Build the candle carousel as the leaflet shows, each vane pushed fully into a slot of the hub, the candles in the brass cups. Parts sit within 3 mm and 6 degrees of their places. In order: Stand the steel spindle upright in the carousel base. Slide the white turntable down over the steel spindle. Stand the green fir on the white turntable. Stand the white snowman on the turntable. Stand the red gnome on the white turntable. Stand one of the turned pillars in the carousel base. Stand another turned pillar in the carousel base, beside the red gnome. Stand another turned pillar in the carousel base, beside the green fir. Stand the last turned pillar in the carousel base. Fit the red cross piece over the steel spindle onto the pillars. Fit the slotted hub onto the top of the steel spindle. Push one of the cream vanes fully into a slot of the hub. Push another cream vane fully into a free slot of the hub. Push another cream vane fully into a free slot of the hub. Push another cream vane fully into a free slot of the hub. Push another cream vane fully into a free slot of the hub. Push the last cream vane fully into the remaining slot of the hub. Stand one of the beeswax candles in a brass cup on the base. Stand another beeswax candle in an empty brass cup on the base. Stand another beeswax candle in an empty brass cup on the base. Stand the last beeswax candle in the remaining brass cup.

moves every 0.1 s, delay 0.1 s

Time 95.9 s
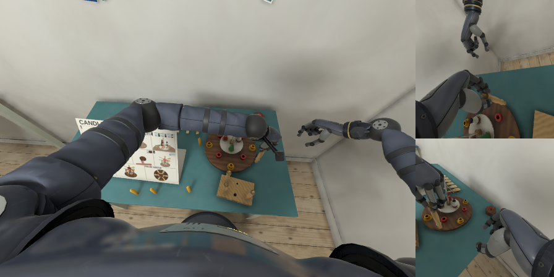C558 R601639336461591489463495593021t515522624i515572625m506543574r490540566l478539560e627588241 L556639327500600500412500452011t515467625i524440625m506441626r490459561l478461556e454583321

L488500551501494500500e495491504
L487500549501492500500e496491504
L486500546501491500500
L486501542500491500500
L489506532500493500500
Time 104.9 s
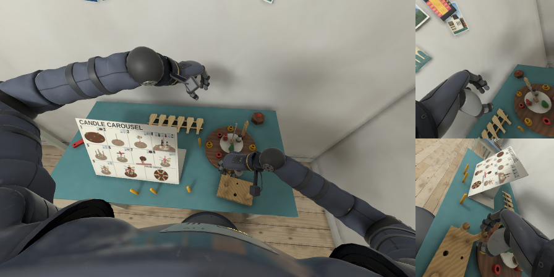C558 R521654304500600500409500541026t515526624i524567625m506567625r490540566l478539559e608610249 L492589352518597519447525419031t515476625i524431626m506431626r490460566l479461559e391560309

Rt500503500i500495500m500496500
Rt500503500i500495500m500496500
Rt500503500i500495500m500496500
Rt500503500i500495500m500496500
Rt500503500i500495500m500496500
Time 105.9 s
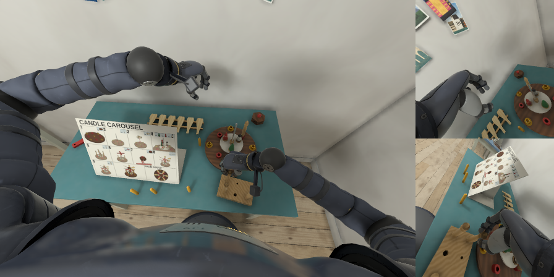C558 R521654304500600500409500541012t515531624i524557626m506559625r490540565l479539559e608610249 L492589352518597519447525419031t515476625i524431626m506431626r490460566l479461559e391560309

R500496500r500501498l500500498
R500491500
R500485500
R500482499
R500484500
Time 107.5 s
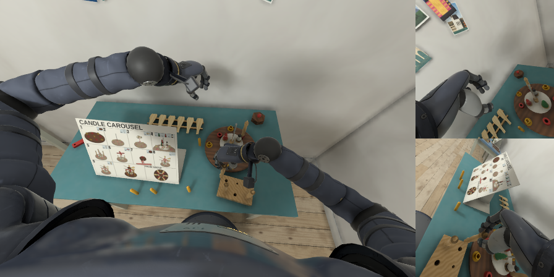C558 R513644308500600500408500540012t515532624i524557626m506559625r490541562l479539557e602611258 L492589352518597519447525419031t515476625i524431626m506431626r490460566l479461559e391560309

R475490538500498499500
R487489544
R500487547501499500500
R509486548501499500500
R513487548500498500500
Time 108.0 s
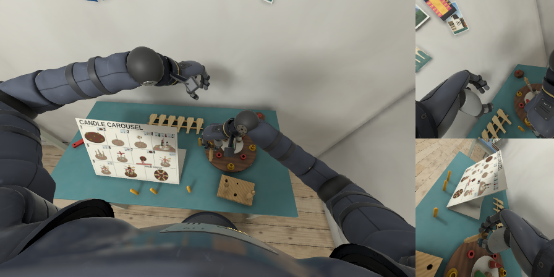C558 R503639329501600499407501538012t515532624i524557626m506559625r490541562l479539557e588608277 L492589352518597519447525419031t515476625i524431626m506431626r490460566l479461559e392560309

R513488548500498500500
R514492549
R514498547501499499500
R515505542501498499500
R514511534
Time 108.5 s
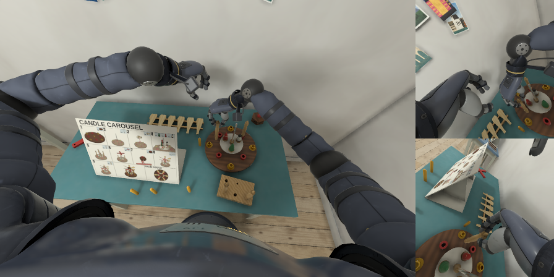C558 R511635356502600499406502535012t515532624i524557626m506559625r490541562l479539557e582599290 L492589352518597519447525419031t515476625i524431626m506431626r490460566l479461559e392560309

R510516523500499500500
R506518512
R503515504
R501511501
R500506500
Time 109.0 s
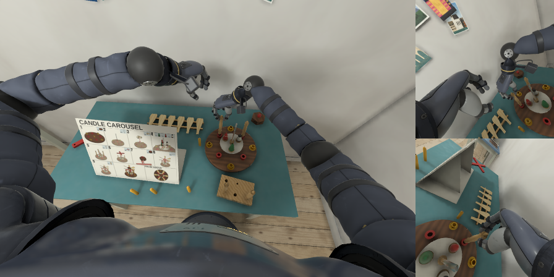C558 R515642367502600499406503533012t515532624i524557626m506559625r490541562l479539557e576596294 L492589352518597519447525419031t515476625i524431626m506431626r490460566l479461559e391560309

hold
hold
hold
hold
R501501500501500500500
hold
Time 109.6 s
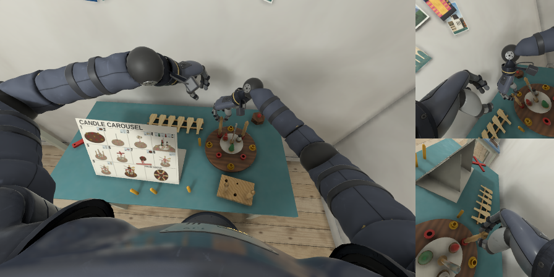C558 R515644367502600500406502533012t515532624i524557626m506559625r490541562l479539557e576597293 L492589352518597519447525419031t515476625i524431626m506431626r490460566l479461559e391560309

hold
R500501500
R500502500
R500503500
R500504500
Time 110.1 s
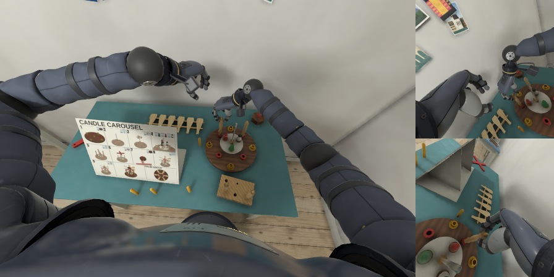C558 R516645367502600500406502533012t515532624i524557626m506559625r490541562l479539557e576597293 L492589352518597519447525419031t515476625i524431626m506431626r490460566l479461559e391560309

hold
hold
hold
R500503499500500499500
R500507499
R500509500
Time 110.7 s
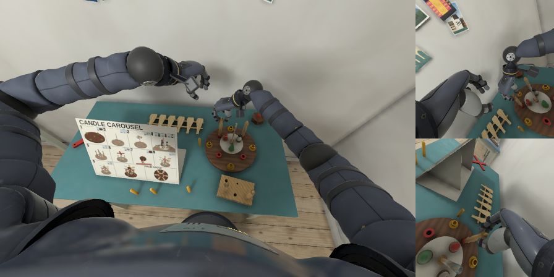C558 R516646367503600500406503533012t515532624i524557626m506559625r490541562l479539557e575598293 L492589352518597519447525419031t515476625i524431626m506431626r490460566l479461559e391560309

R500508500
hold
hold
hold
Rt501502500r500500499l500501499
Rt500501500i500499500m500499500l500500499
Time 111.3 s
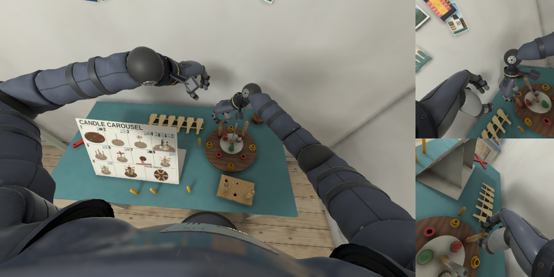C558 R516650367503600500406503533012t515531624i524557626m506559625r490541562l478540556e574598293 L492589352518597519447525419031t515476625i524431626m506431626r490460566l479461559e391560309

Rt500499500i500501500m500501500r500500501l500499500
Rt500498500i500502500m500502500r500500501l500499501
R500501500t500497500i500504500m500504500
Rt500496500i500505500m500505500
Rt500494500i500510500m500507500r500500501l501500501
Rt500496500m500506500r500500502l501500502
hold
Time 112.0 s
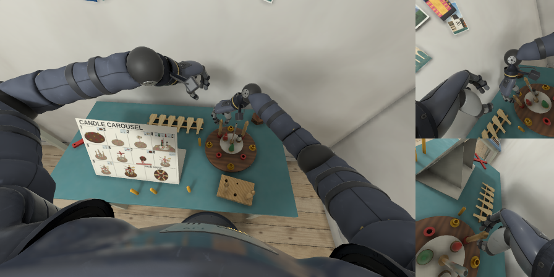C558 R516650367503600500406503533023t515526624i524564626m506565625r490541563l478539557e574598292 L492589352518597519447525419031t515476625i524431626m506431626r490460566l479461559e391560309

Rr500500502
Rr500499501l500500501
Rr500499501
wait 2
R500495500
R500488500
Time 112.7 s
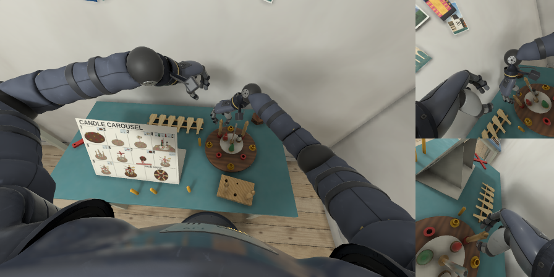C558 R516650367503600500406503533030t515524624i524569626m506569625r490540566l479539559e574598292 L492589352518597519447525419031t515476625i524431626m506431626r490460566l479461559e391560309

R500480500
R500473499
R499468500
R499465500
R499459500
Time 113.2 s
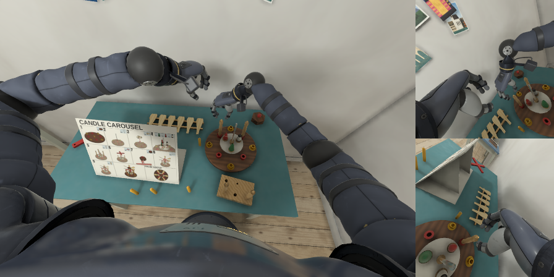C558 R515636367503600500406503533030t515524624i524569626m506569625r490540566l479539559e577595294 L492589352518597519447525419031t515476625i524431626m506431626r490460566l479461559e391560309

R499455499
R499457499
R500465500e504483508
R500476500
R500485500
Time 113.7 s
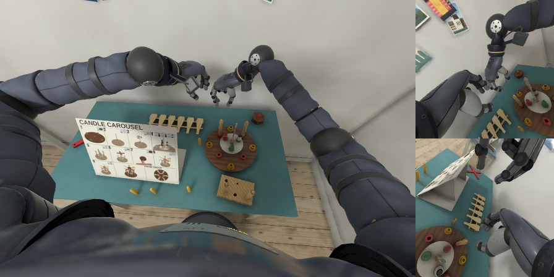C558 R515615367503600501406503533030t515524624i524569626m506569625r490540566l479539559e579587298 L492589352518597519447525419031t515476625i524431626m506431626r490460566l479461559e391560309

R500493500
hold
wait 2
B500500497
B500500490
B500500483
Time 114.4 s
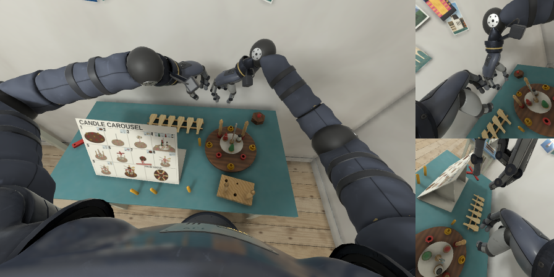C558 R515612367503600500406503533030t515524624i524569626m506569625r490540566l479539559e579585299 L492589352518597519447525419031t515476625i524431626m506431626r490460566l479461559e391560309

B500500476
R502500500 L502500500 B500500470
B500500463
B500500457
R501500499 B500500452
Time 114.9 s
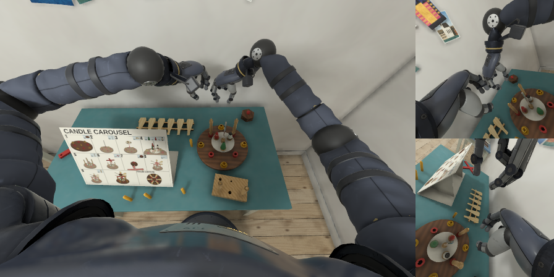C558 R515612367503600500406503533030t515524624i524569626m506569625r490540566l479539559e580585299 L493589352518597519447525419031t515476625i524431626m506431626r490460566l479461559e392561309

B500500446
B500500441
R501500500 L502499499 B500500436
B500500432
B500500428
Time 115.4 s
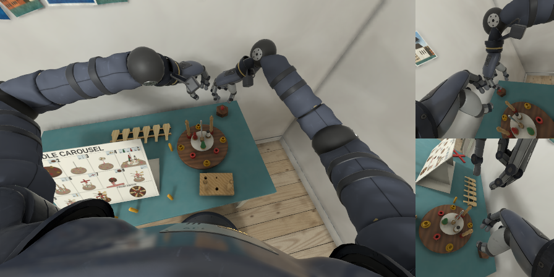C558 R515612367503600500406503533030t515524624i524569626m506569625r490540566l479539559e580585299 L493589352518597518447525419031t515476625i524431626m506431626r490460566l479461559e392561309

B500500425
R501499499 B500500423
B500500420
B500500418
B500500417
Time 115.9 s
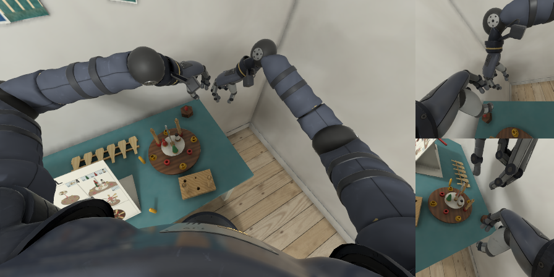C558 R515612367503600500406503533030t515524624i524569626m506569625r490540566l479539559e580585299 L493589352518597518447525419031t515476625i524431626m506431626r490460566l479461559e392560309

B500500416
B500500416
B500500416
B500500417
B500500419
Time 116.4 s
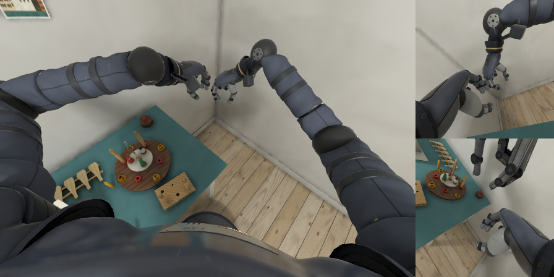C558 R515612367503600500406503533030t515524624i524569626m506569625r490540566l479539559e580585299 L493589352518597518447525419031t515476625i524431626m506431626r490460566l479461559e392560309

L500500500 B500500422
B500500424
B500500427
B500500431
B500500436
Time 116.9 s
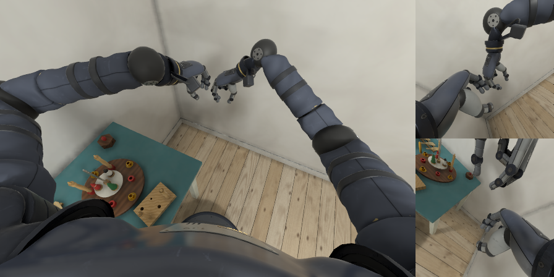C558 R515612367503600500406503533030t515524624i524569626m506569625r490540566l479539559e580585299 L493589353518597518447525419031t515476625i524431626m506431626r490460566l479461559e392561309

R499500500 B500500441
B500500446
L499500499 B500500451
B500500456
B500500462
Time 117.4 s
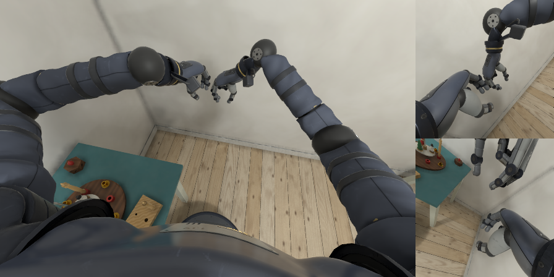C558 R515612367503600500406503533030t515524624i524569626m506569625r490540566l479539559e580585299 L493589352518597518447525419031t515476625i524431626m506431626r490460566l479461559e392561309

B500500469
R499500500 L499500500 B500500476
B500500482
R498500500 L498500500 B500500489
B499500496
